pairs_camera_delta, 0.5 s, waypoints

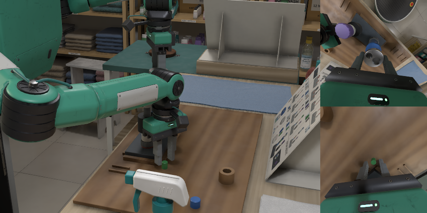R 12 136 1160, -1 92 39, -80 23 -55, 32. L -5 -102 1262, 0 92 39, -24 -38 89, 55. Base. Camera 619, 1 -92 -39

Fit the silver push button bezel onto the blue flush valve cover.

R: position x=+1 y=+9 z=+4 | L: position x=+0 y=+7 z=+3 grip=-10 | base forward=+0 left=+0 turn_left=+0.0
